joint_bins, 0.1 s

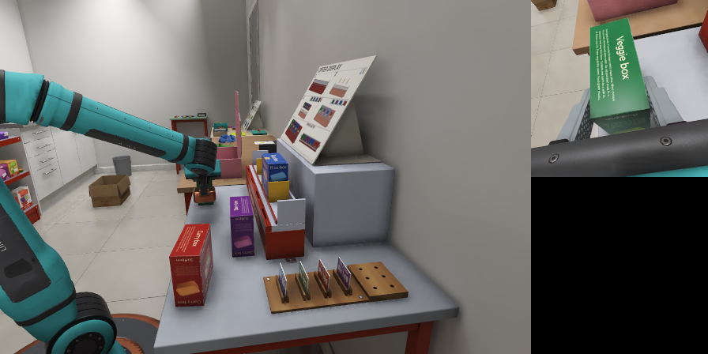R joints -43 -20 135 68 54 79, 270 428 97, -23 82 -53, 96 27 0, 53. Camera 563 -544 399, -8 95 -29, 100 7 -2

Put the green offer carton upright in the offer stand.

117 129 117 93 127 161 100
